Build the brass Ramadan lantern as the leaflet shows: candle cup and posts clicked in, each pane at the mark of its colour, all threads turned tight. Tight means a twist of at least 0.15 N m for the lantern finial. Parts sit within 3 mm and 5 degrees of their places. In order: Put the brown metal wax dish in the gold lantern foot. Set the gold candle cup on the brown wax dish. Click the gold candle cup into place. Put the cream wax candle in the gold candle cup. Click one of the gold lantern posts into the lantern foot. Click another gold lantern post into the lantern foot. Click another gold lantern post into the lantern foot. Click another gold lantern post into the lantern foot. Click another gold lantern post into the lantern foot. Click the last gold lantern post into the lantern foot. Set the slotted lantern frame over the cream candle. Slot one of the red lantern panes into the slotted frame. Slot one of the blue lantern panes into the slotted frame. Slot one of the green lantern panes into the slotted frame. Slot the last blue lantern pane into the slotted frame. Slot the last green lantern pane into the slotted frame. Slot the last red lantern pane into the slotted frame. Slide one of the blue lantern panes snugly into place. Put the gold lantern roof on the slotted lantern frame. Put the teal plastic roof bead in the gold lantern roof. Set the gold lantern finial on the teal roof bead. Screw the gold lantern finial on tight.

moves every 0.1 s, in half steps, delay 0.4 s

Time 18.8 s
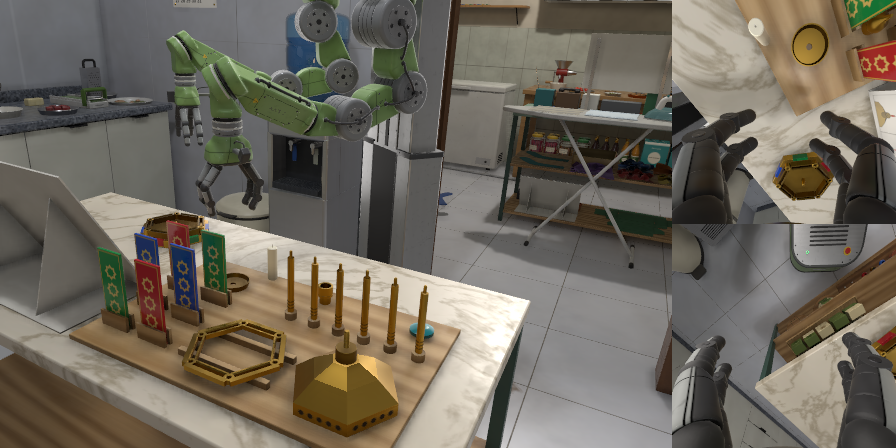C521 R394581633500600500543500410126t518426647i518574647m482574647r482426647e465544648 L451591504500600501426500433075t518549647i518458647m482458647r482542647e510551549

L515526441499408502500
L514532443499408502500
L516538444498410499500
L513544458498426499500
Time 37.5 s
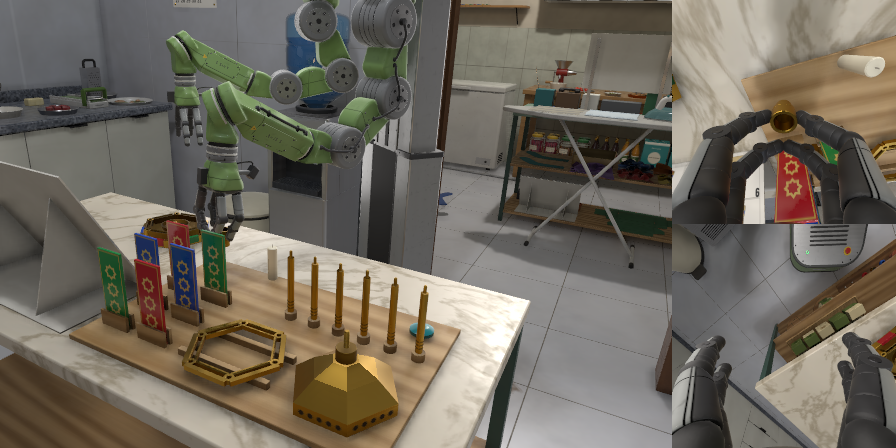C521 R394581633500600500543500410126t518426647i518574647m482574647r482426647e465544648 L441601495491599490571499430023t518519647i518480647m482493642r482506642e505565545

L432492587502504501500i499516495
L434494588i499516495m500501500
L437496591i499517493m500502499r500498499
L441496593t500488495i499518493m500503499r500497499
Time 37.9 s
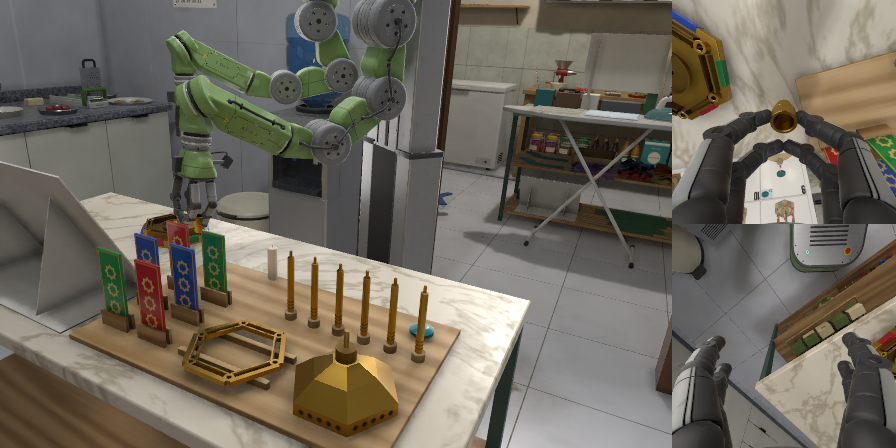C521 R394581633500600500543500410126t518426647i518574647m482574647r482426647e466544649 L425600512491599489570499429023t518519647i518480647m482493642r482507642e497564549

L446502590501502503500i499518493
L453508584i499518493
L467518564t500487495i498519493m500504498r500496498
L484524534t500486495i498520493m500505498r500495498
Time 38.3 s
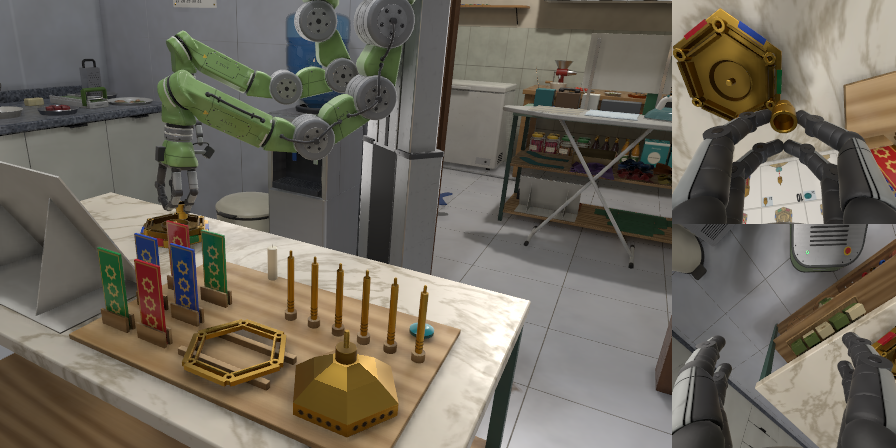C521 R394581633500600500543500410126t518426647i518574647m482574647r482426647e466544648 L411599531491599490569499428023t518519647i518480647m482493642r482507642e488562554

L497524512i498520493
L502516501i498520492r500495498
L503506499i498520492
Li498519493m500504498r500496498
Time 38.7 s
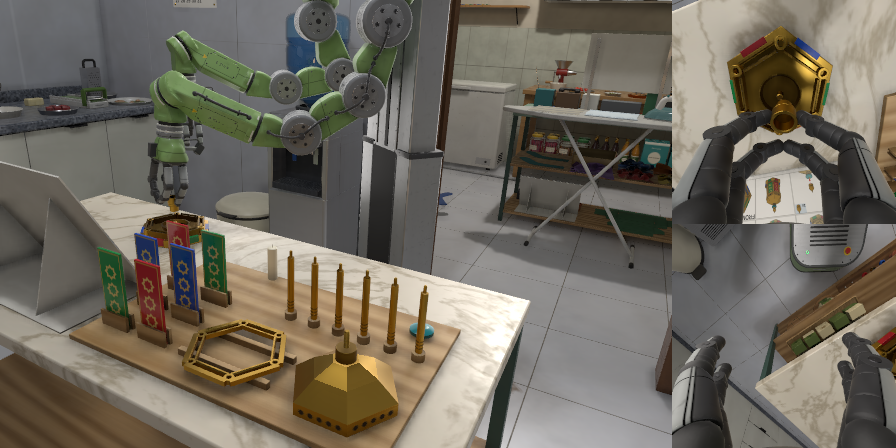C521 R394581633500600500543500410126t518426647i518574647m482574647r482426647e466544649 L403603544491599490569499428023t518519647i518480647m482494642r482506642e484561559

Lt500487495i498519493
Li498519493m500503498
Li498519493
Li498519493
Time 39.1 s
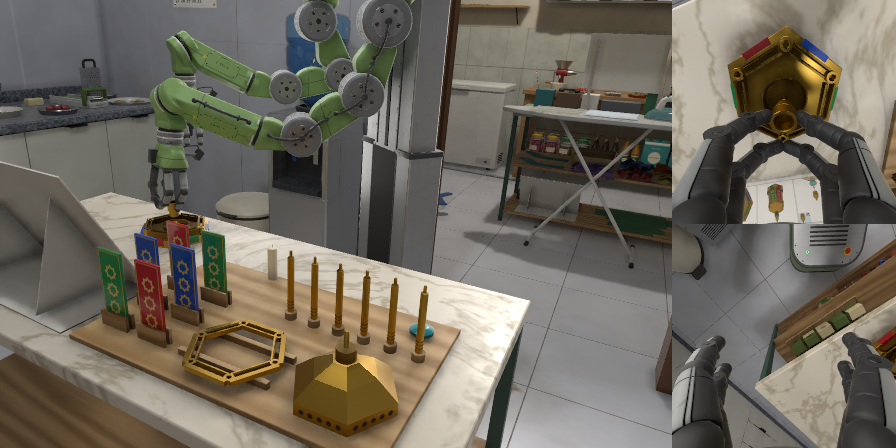C521 R394581633500600500543500410126t518426647i518574647m482574647r482426647e466544649 L403605545490599490569500427023t518519647i518480647m482494642r482506642e484562559

Li498520492m500504498
Lt500486495i498520492m500505498r500495498
Li498520492
L503500499i498520492
Li498520492
L503498499i498520492
Li498520492r500496498
Li498520492
L503500499i498520493
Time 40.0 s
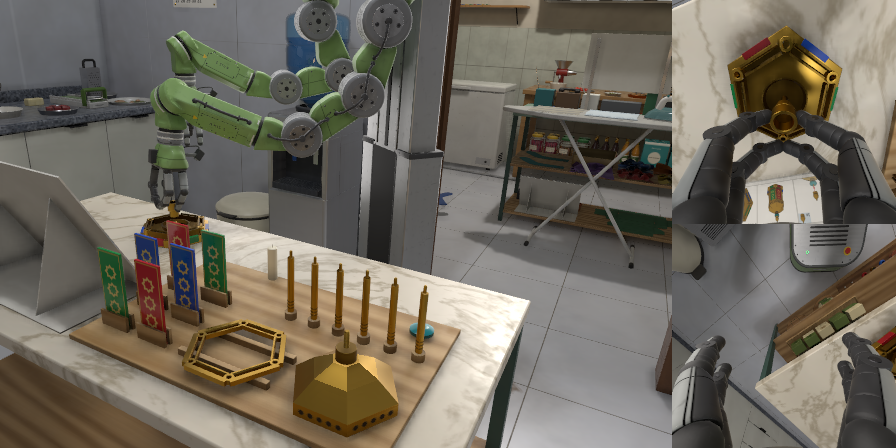C521 R394581633500600500543500410126t518426647i518574647m482574647r482426647e466544649 L403605544490599490569500427023t518519647i518480647m482493642r482506642e484562559

L503506499i498520493
L503514499499500502500i498520493
L503518499t500487495i498520493m500504499
L504522500i498519493
L504522502i498519492
L503520499i497519492
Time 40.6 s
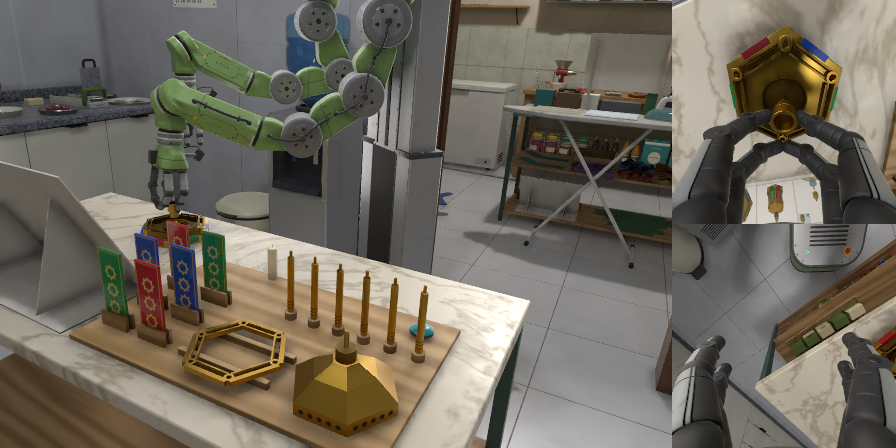C521 R394581633500600500543500410126t518426647i518574647m482574647r482426647e466544649 L403606544490599490569500427023t518519647i518480647m482493642r482506642e485563559

Li497519493m500503498r500497499
L503502499t500488495i497518493
Li497519493
Lt500487495i497519493m500504498r500496498
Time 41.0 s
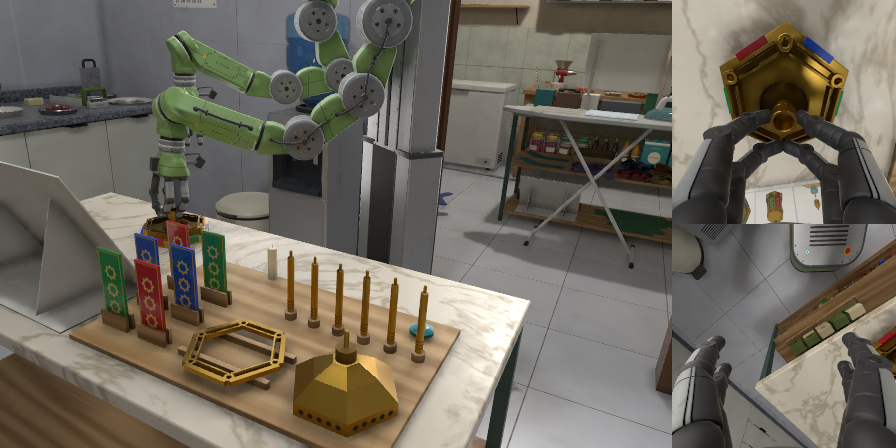C521 R394581633500600500543500410126t518426647i518574647m482574647r482426647e466544649 L404611544489599490569500427023t518519647i518480647m482493642r482506642e486564559

Lt500490497i498515495m500504499
Lt500497499i499505499m500501500r500499500
Lt500501500i500499500m500499500r500501500
Lt500501500i500499500m500499500r500502500
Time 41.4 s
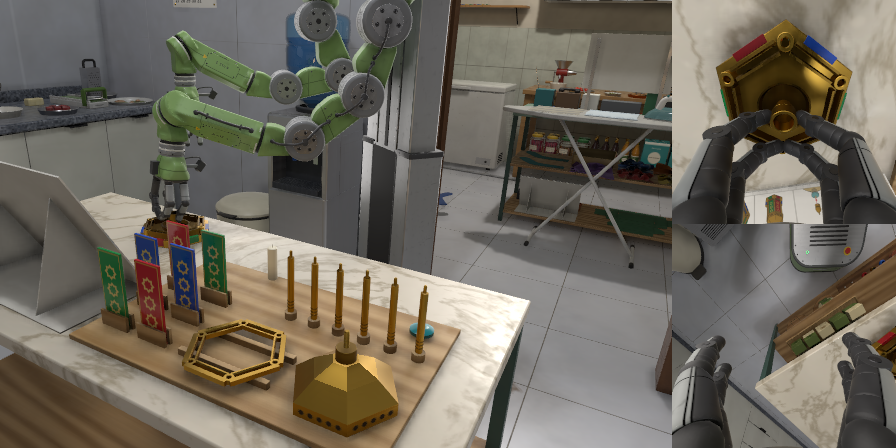C521 R394581633500600500543500410126t518426647i518574647m482574647r482426647e466544649 L404612544489599490569500427023t518519647i518480647m482493642r482506642e486565559

Lt500502500i500499500m500498500r500502500
Lt500502500i500498500m500497500r500503500
Lt500505499i500495499m500491501r500508501
Lt500505500i500494500m500487503r500513503
Li500497500m500488503r500513503
Li500501500m500491502r500510502
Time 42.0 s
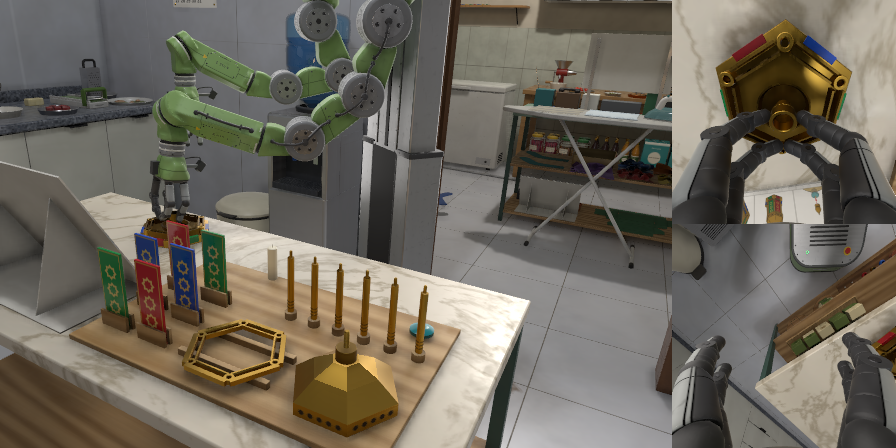C521 R394581633500600500543500410126t518426647i518574647m482574647r482426647e466544649 L404612544489599490569500427028t518521647i518477647m482491642r482509642e486565559

Li500501500m500495502r500506502
Li500501500m500497501
Lm500498501r500502501
hold
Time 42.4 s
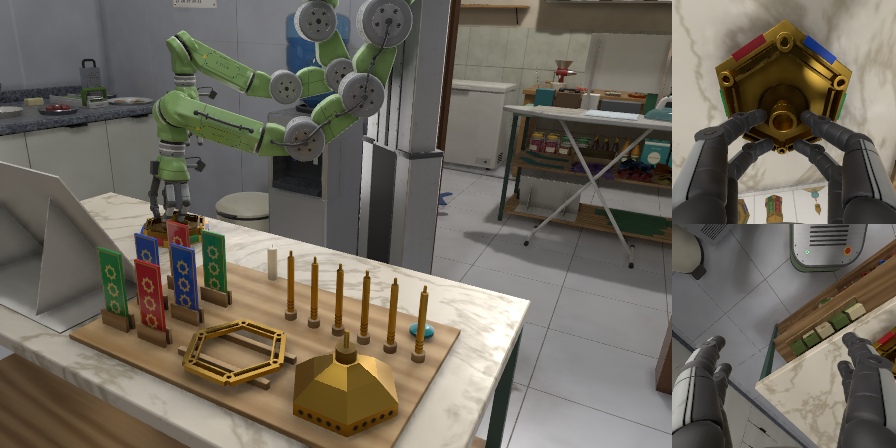C521 R394581633500600500543500410126t518426647i518574647m482574647r482426647e466544649 L404612544489599490569500427037t518526647i518473647m482478645r482522645e486565559

L502496501
L502484501
L502472501t500497500i500503500m500503500r500497500
L503470499t500494500i500505500m500505500r500495500
L503478499i500505500m500505500r500495500
L502488501t500494500i500505500m500505500r500495500
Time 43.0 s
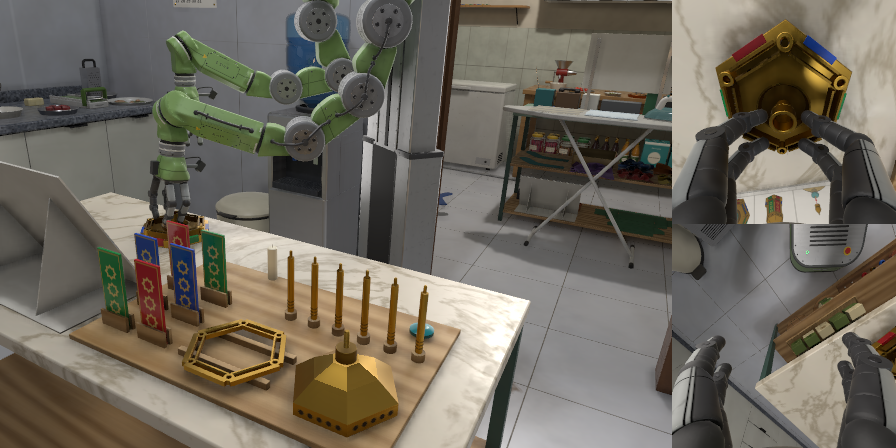C521 R394581633500600500543500410126t518426647i518574647m482574647r482426647e466544649 L404612544489599490569500427037t518526647i518474647m482475647r482526647e486564559

Lt500495500i500505500m500505500r500495500
L503498499t500495500i500505500m500505500r500495500
Lt500495500i500505500m500505500r500495500
Lt500495500i500505500m500505500r500495500
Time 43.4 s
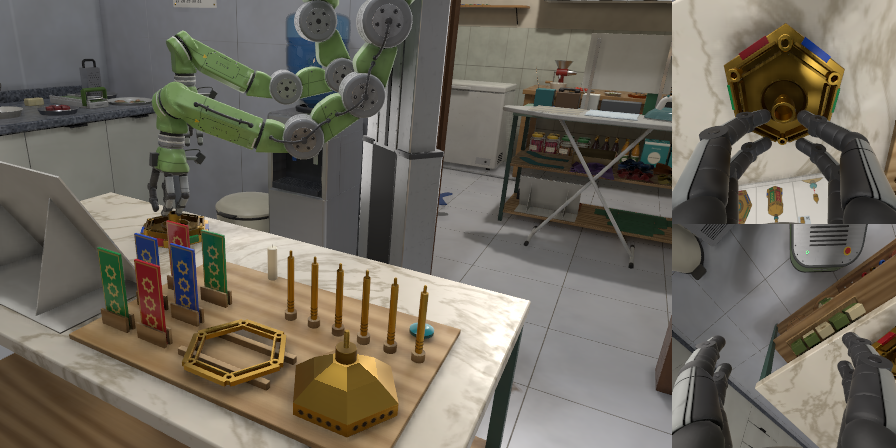C521 R394581633500600500543500410126t518426647i518574647m482574647r482426647e466544649 L404606544489599490569500427026t518521647i518478647m482479647r482521647e485563559

L502500501t500495500i500505500m500505500r500495500
L502510501t500495500i500506500m500506500r500495500
L504520500t500495500i500506500m500506500r500494500
L506532500t500495500i500505500m500506500r500494500
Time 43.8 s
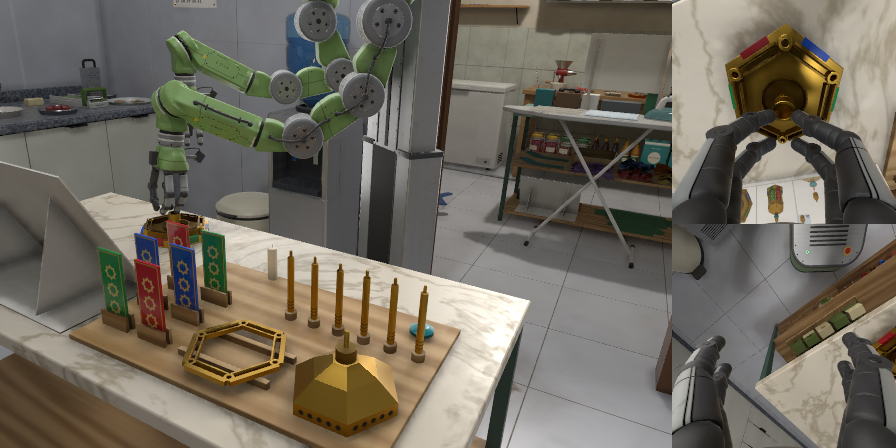C521 R394581633500600500543500410126t518426647i518574647m482574647r482426647e466544649 L404606544489599490569500427014t518514647i518484647m482485647r482515647e485563559

L506542500t500495500i500506500m500505500r500494500
L504542502t500495498i500510496m500510496r500491496
Lt500483491i500527484m500527484r500474484
Lt500474484i500540470m500539470r500461470
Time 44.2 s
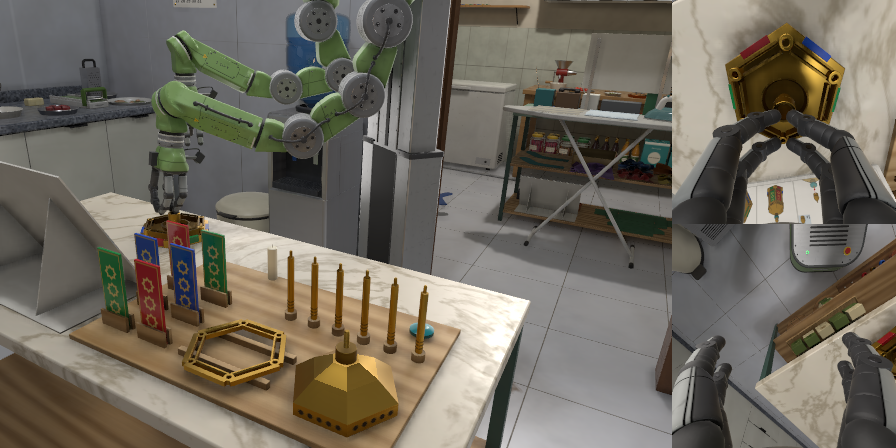C521 R395581633500600500543500410126t518426647i518574647m482574647r482426647e465544648 L404607544489599490569500427002t518508646i518491647m482491647r482509647e485563559

Lt500472483i500541467m500542466r500459467
L501532507i500540468m500540467r500460468
L499514508t500484491i500527480m500528479r500473480
L497496507t500506500i500500495m500500495r500500495
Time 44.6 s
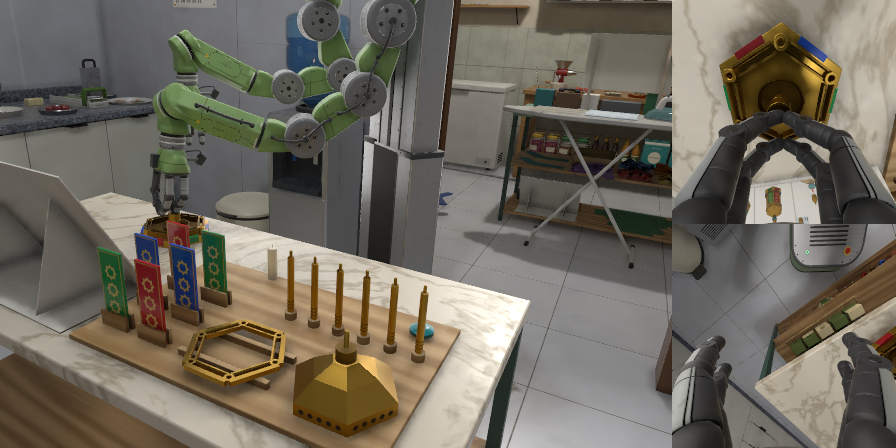C521 R395581633500600500543500410126t518426647i518574647m482574647r482426647e465544648 L404608543489599490569500427000t518505643i518495646m482495646r482505646e484563559

L497492507t501522503i500479501m500479501r500521501
L498490504t500524503i500477502m500476502r500524502
Lt500517502m500480503r500520503
Lt500506501m500491501r500509501
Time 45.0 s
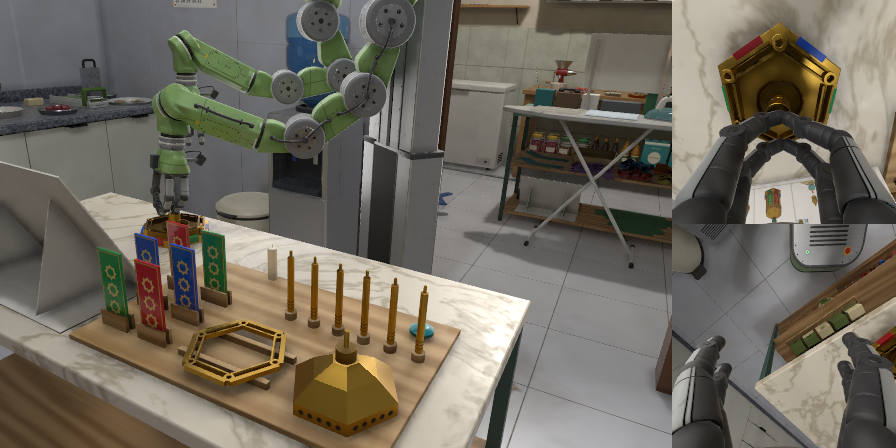C521 R395581633500600500543500410126t518426647i518574647m482574647r482426647e465544648 L404608544490599490568500427000t518504643i518495645m482495645r482505645e484563559

L505498498
Lt500499500i500499500r500500501
Lt500499500i500501500m500501500r500499500
hold
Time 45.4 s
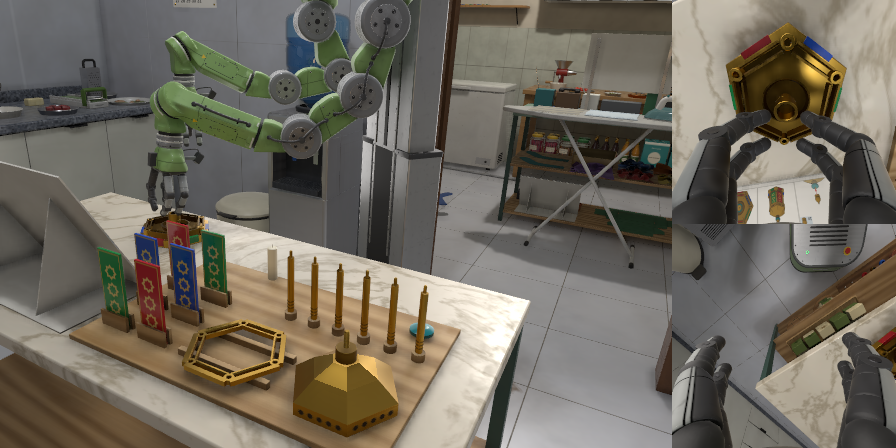C521 R394581633500600500543500410126t518426647i518574647m482574647r482426647e466544649 L403607545489599490569500427038t518528646i518474646m482473646r482527646e485563559

hold
L504500502t500499500i500501500r500499500
L504506500
L503516499
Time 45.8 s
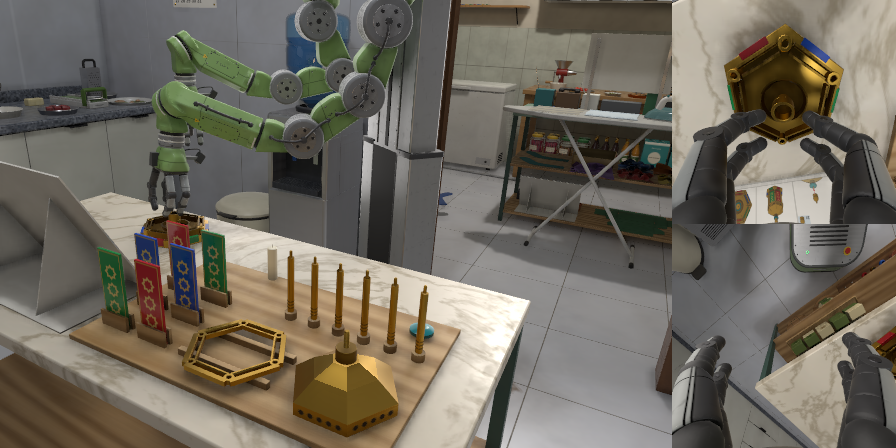C521 R394581633500600500543500410126t518426647i518574647m482574647r482426647e465544649 L403607544489599490569500427039t518527646i518472647m482473646r482528647e485563559

L503518499
L502516501
hold
L502502501
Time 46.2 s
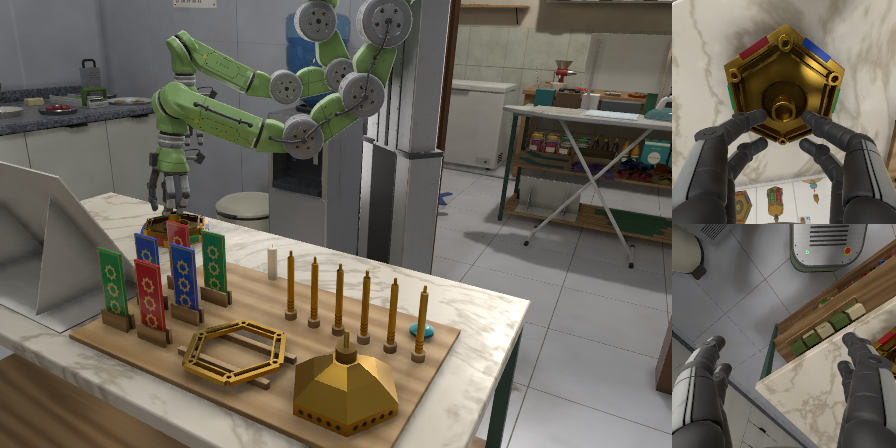C521 R394581633500600500543500410126t518426647i518574647m482574647r482426647e466544649 L404608544489599490569500427037t518527646i518473647m482473646r482527646e485564559

hold
Lt500495500i500505500m500505500r500495500
Lt500490500i500511500m500511500r500489500
Lt500493498i500512497m500511497r500489497
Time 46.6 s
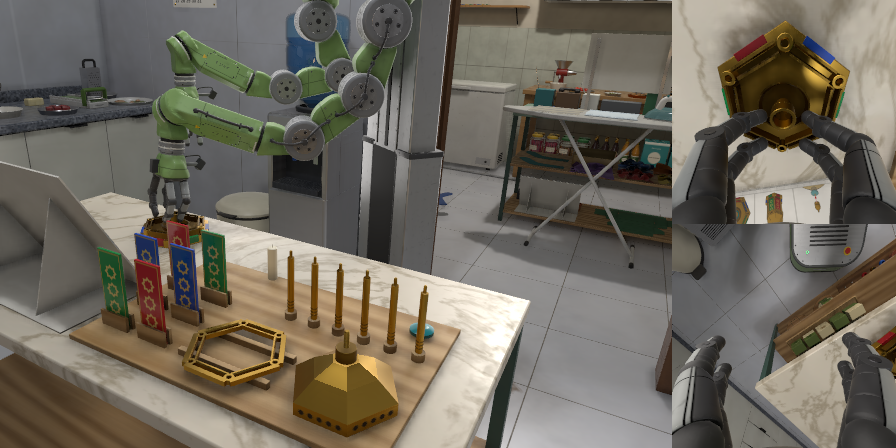C521 R394581633500600500543500410126t518426647i518574647m482574647r482426647e466544649 L404611544489599490569500427037t518527646i518473647m482473646r482527646e486564559

Lt500500501i500500499m500501500r500499500
Li500499500m500502501r500498501
Lt500489496i500517494m500514495r500486495
Lt500476489i500535484m500532484r500468484
Lt500469483i500545473m500538474r500462474
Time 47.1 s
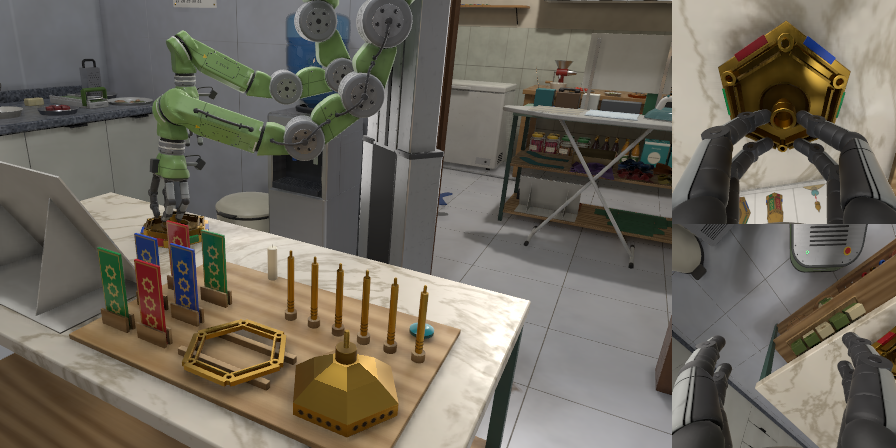C521 R394581633500600500543500410126t518426647i518574647m482574647r482426647e466544649 L403611545489599490569500427025t518520646i518479647m482483645r482517645e486564559

L503496499t500472486i500541476m500525484r500475484
L503494499t500473487i500539478m500523486r500477486
Lt500475488i500538480m500521488r500478488
L503494499t500476489i500536481m500520489r500480489
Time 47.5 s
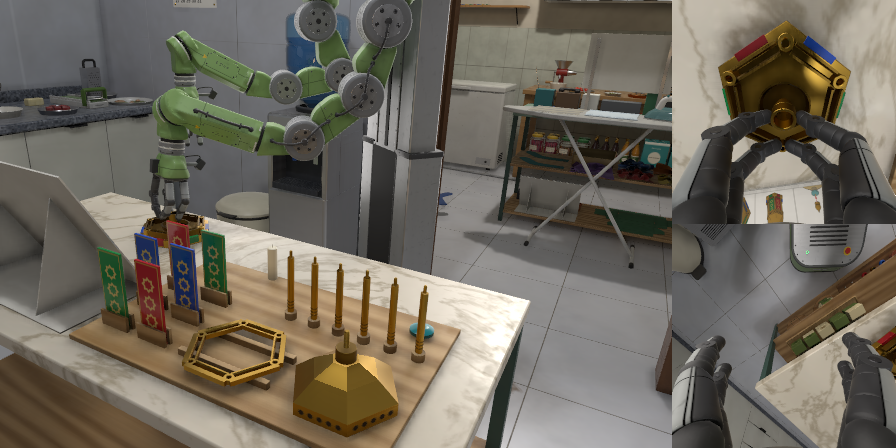C521 R394581633500600500543500410126t518426647i518574647m482574647r482426647e466544649 L403611544489599490569500427022t518518646i518480646m482495641r482505641e486564559

Lt500477490i500535483m500519490r500481490
L503494499t500478490i500534483m500518490r500482490
Lt500479491i500533484m500517491r500483491
L503494499t500489496i500518494m500509496r500491496
L503492499t500500499i500501500m500501500r500499500
Lt500501500i500499500m500499500r500501500
Lt500501499i500499499m500499499r500501499
Lt500501500i500499499m500499499r500501499
Lt500502500i500498500m500498500r500502500
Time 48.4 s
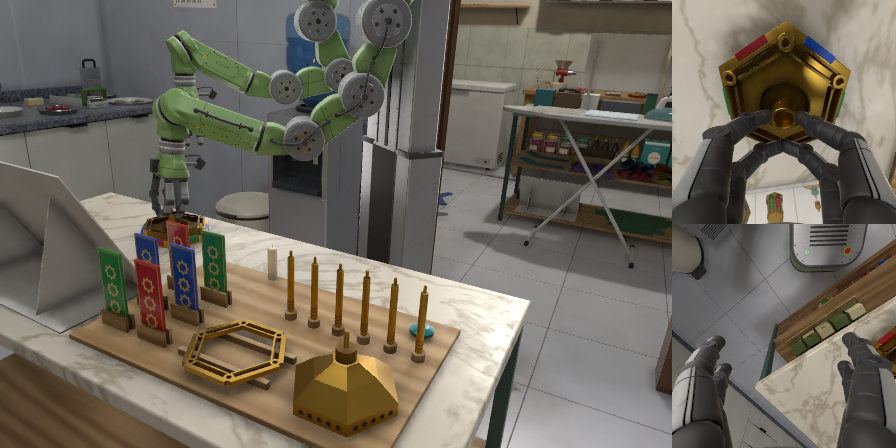C521 R394581633500600500543500410126t518426647i518574647m482574647r482426647e466544649 L403610544489599490569500427024t518519646i518479647m482494642r482506642e486564559

L504488500500502500500t500508501i500492500m500486503r500515503
L508466497i500493500m500484504r500517504
L521454485500510500500t500502500i500499500m500488503r500512503
L541458469497522501500t500498500i500503500m500494502r500506502
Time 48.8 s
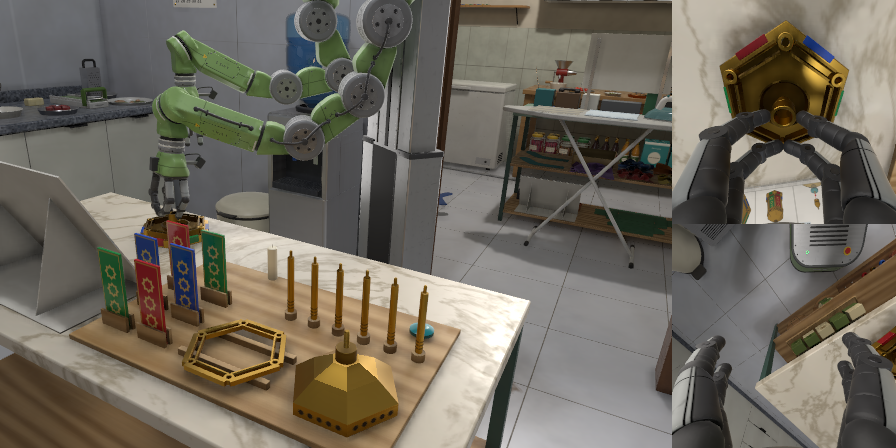C521 R394581633500600500543500410126t518426647i518574647m482574647r482426647e466544649 L403610544489599490569500427028t518521646i518477646m482492642r482508642e485564559

L560466453497532501500r500503501
L572474445497536501500m500498501
L576480440499538502500
L577484438499538502500
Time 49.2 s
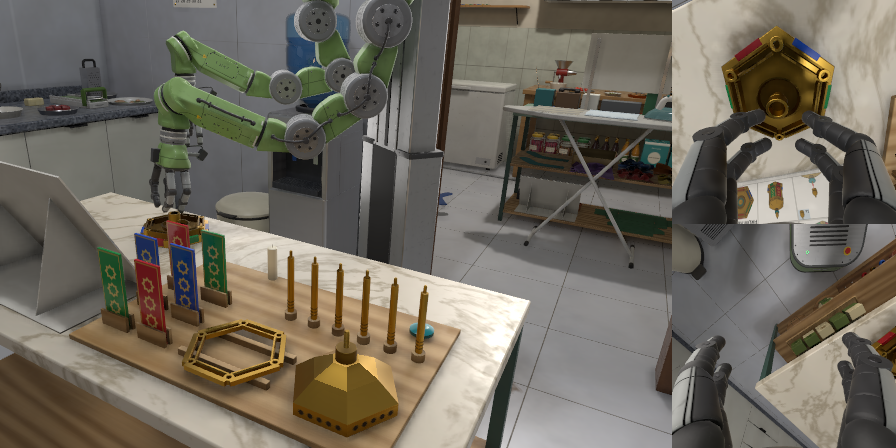C521 R394581633500600500543500410126t518426647i518574647m482574647r482426647e466544649 L407602541487599490563500422037t518526646i518473647m482477646r482523646e488564558

L575486438497540501500
L574488440497540501500
L577488438499540502500
L577488438499538502500
